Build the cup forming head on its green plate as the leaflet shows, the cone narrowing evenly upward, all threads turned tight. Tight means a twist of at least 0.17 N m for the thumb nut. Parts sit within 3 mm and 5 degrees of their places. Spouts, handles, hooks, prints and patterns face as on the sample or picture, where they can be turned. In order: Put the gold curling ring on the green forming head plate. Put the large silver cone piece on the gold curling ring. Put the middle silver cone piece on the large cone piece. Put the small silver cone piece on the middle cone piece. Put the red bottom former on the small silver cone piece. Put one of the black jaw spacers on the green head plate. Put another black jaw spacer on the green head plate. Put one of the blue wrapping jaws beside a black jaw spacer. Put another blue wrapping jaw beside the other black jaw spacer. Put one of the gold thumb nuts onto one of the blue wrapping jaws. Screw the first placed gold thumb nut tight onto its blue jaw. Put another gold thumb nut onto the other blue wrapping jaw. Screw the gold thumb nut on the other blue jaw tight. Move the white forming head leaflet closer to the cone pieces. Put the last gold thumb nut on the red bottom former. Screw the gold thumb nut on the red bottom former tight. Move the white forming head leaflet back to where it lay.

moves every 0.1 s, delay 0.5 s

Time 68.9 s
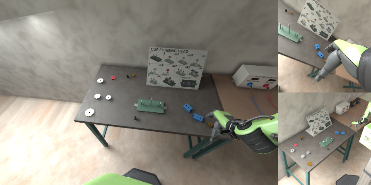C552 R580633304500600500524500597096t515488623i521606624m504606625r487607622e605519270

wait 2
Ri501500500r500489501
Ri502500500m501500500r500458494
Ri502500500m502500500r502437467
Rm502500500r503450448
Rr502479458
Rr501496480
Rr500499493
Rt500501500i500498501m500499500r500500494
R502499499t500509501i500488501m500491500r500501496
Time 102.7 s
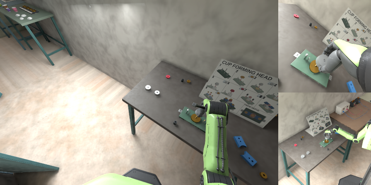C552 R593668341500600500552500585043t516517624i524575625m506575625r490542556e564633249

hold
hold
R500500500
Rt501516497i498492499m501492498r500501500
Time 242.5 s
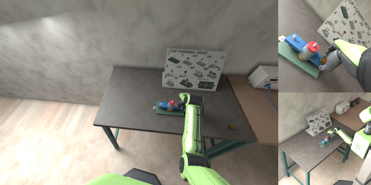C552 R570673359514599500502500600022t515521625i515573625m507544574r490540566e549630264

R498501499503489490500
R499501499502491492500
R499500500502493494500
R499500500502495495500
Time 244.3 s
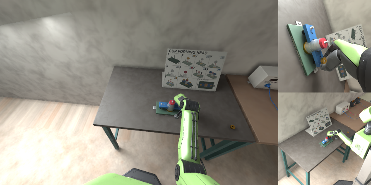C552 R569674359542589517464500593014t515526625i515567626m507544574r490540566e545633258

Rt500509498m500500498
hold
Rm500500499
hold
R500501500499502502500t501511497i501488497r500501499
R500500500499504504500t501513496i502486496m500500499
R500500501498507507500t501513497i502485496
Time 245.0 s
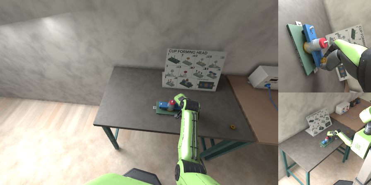C552 R569673359542589517464500593012t515527624i516566625m507544570r490540563e545633258

R501500501497510509500t502514496i502484495r500500499
R502500501497512511500t502516496i502483495m500500499
R502499501497514512500t503517495i502482494
R503499501498515512500t504519494i503482494
R503499501499515512500
R503499500499516511500t506521493i503480493m500500499r500500499
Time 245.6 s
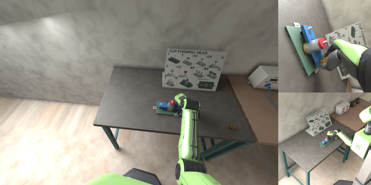C552 R569673359537592512471499596011t514528624i516565625m507544569r490541562e546632261

R503500500500516511500t507522493i503479493
R503500500501516511500t507523492i503478492
R503499499501516511500t508525492i504478492m500500499
R503500499501516511500t508526491i504476491r500501499
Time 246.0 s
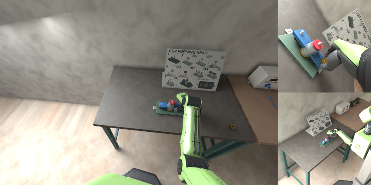C552 R569673359522597503490499600011t513528624i515564625m507544569r490541561e548631263

R503500499502516510500
R502500499503515509500t508527490i504474490m500500499
R502500499503513508500t509528489i505473489r500500499
R502500499502510506500t509529489
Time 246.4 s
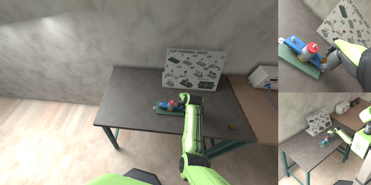C552 R569673359506600500513499599011t512528624i515564625m507544568r490541560e550630264

R501500499501507504500t509530488i505471488
R501500499501504502500t509531487i505470487m500500499
Rt510532487i504469486
Rt510532486i503468485r500500499
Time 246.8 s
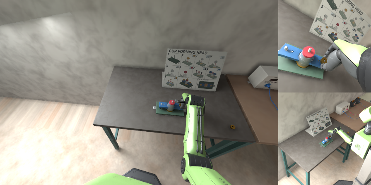C552 R569673359492600503534500594011t512528624i515564625m507544567r490542559e551631263

Rt510533485i504467484m500500499
Rt511534485i505466484
Rt511535484i505465483
Rt511536483i507465483r500501499
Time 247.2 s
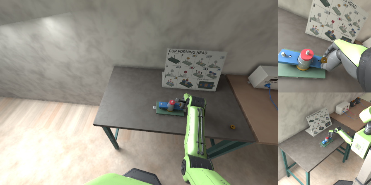C552 R570673359487599506542500591010t513529624i518565625m507544566r490542559e551631262

Rt511538482m500501499
R500500500500501501500i507464481
R500500500500503502500t511539481i508463481
R501499499501505503500t511540480i508462480
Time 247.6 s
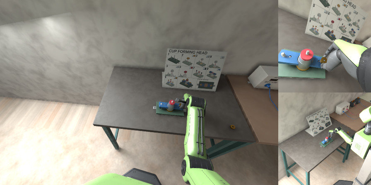C552 R570673359488599506541499591010t513529624i515564625m507544565r490542558e551631262

R501499499503509506500t511541479i508461479m500500499r500500499
R501500499504512508500
R501500499506514509500
R502500498507515510500
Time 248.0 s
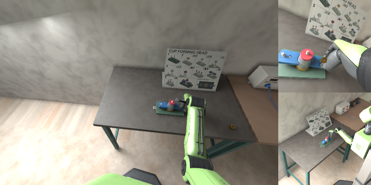C552 R570673359487599506542500591011t514529624i515564625m507545564r490543557e551631262

R503500498507514509500
R503499498506512508500
R503499498505509506500
R502499498504507504500
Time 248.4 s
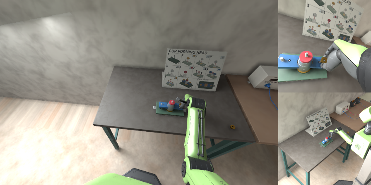C552 R569673359481598511551500586010t513529624i516565625m507545563r490543556e551632260

hold
R502499499501502501500
Rt509538480i508460478
hold
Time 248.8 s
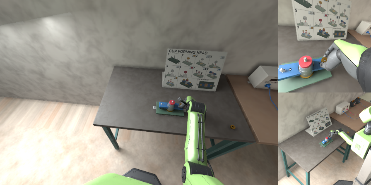C552 R569673359472592526567500574009t516531624i516564625m507545563r490543556e551634256

hold
Rt505521493i503478492
Rt500501500i501500500
Rt500499500i501502500
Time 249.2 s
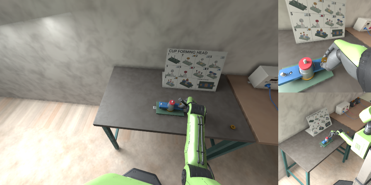C552 R569674359470591530570500571009t516531623i516564625m507545563r490543556e550634254

Rt500498500i500503500
Rt501497500i500503500
Rt500492500i499507500m500499503r500499502
Rt499492500m500499507r500499505
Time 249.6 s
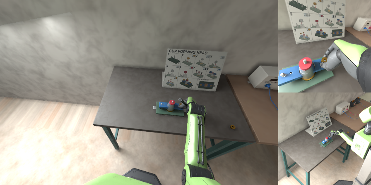C552 R569673359470591530570500571010t516530624i515565625m507545563r490543556e551634254

Rt499495500i499503500m499498507r500499505
Rm499500506r500499506
Rm500500504r500499505
Rt500501500m500500502r500499504
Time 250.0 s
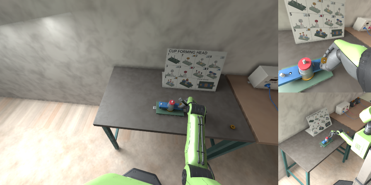C552 R570673359470591530571500571016t516526624i516569625m507545563r490543556e551634255

Rm500500502
hold
Rr500500501
Rm500500501
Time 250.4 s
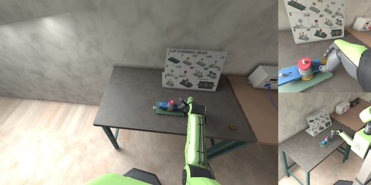C552 R570673359470591530571500571024t515520624i515574626m506543571r490541563e551634255

R500500500499499499500
R500500500498497498500
R500499501496494496500
R499499501494491494500
R499499502493489492500
R499500502493487491500
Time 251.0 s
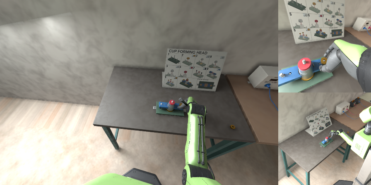C552 R570673359470591530571500571023t515521624i515574626m506543574r490540566e551634255

R498500502494485490500
R498499501494485490500
R498499501494485490500
R498500501495484490500
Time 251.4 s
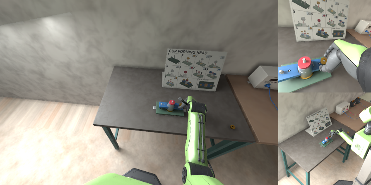C552 R570673359474594521563500577022t515521624i515574626m506543574r490540566e551633258

R498500501496484490500
R498500501497484490500
R498500500497484490500
R498500500498484489500
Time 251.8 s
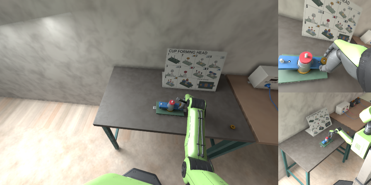C552 R570673359485598508546500589022t515521624i515574626m506543574r490540566e551631262

R498500500499485490500
R498500500499487491500
R499500500499489492500
R499500500500492494500
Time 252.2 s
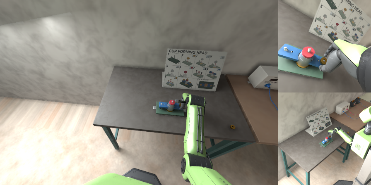C552 R570673359499600501525500597022t515521624i515574626m506543574r490540566e550630264

R499501500500495497500
hold
hold
hold
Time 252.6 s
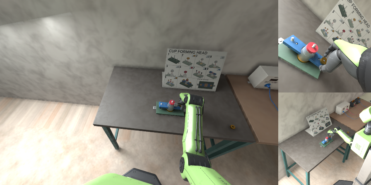C552 R570673359512599500504500600022t515521624i515574626m506543574r490540566e549630264

R500499500500500500500t500504500i500495500
hold
Rt500504500i500494500
Rt500503501i500494500
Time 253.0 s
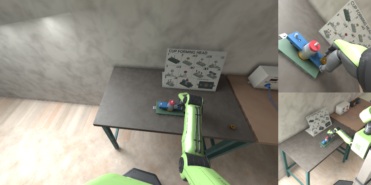C552 R570674359517599500498500600022t515521624i515574626m506543574r490540566e549630264

Rt500503501i500494500
Rt499504500i500494500
Rt500502499i500497499
R500501499t501518495i503482494m500500499r500500498
Rt503533487i506467485m500500497r500500497
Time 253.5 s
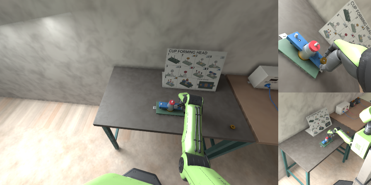C552 R570673359517599500498500600016t515525624i515568626m506543574r490540566e549630264

Rt506543479i509458477r500500497
Rt506542479i509458476m500500497r500500497
Ri509457476m500500497r500500497
Rm500500497r500500497
Rt506538482i509459478m500500497r500500497
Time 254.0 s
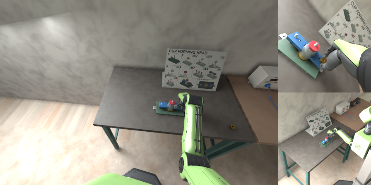C552 R570673359517599501498500600011t515528624i515565626m506543573r490540564e549630264

Rt505531487i507465484m500500497r500501497
R500500500500501501500t504523492i505472489m500500497
R501500500499503502500t504521493i505475491m500500497r500501497
R501500500499506504500t504526491i505471488m500500497
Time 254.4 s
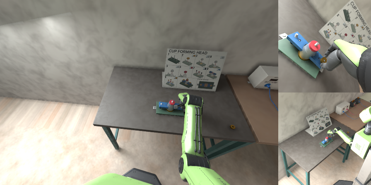C552 R569673359517599501498499600010t514530624i515566626m507543569r490541561e549630264

R499500500500509507500t503530488i504467485r500501498
R499500500500512509500t503534485i504463482m500501498r500502499
R501500500501514510500t506533486i506464483
R502500500501514510500t509534485i507464482m500501499
